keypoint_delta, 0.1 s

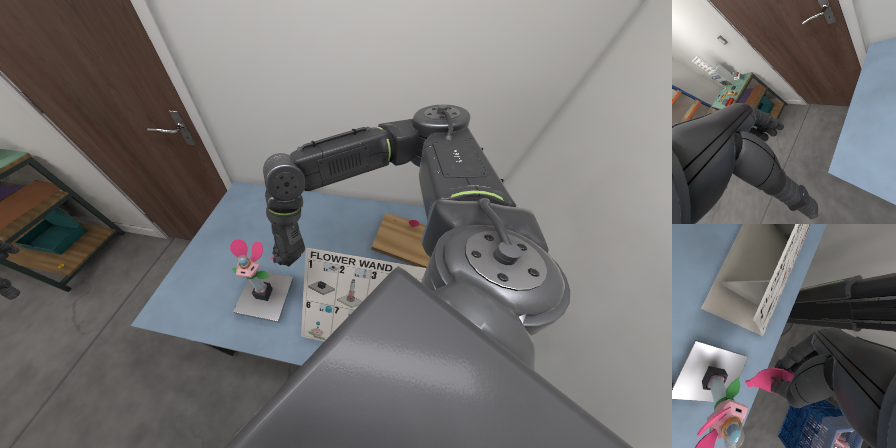R -132 449 267, -61 79 2, 63 51 -59, 0, tips 12 33 103, 19 45 105, 5 45 105, -8 36 47, -18 35 42. L -505 316 159, 0 100 0, 70 0 -71, 81, tips 13 10 103, 18 -89 104, 3 -90 105, -11 -90 102, -24 -88 86. Base. Head -44 51. Camera 741, 0 78 62, 100 0 0

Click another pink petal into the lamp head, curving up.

R475526505493492455498493463t503533480i496481490m498482489r500499501l500500500 L500500500500500500500500500 B500500500
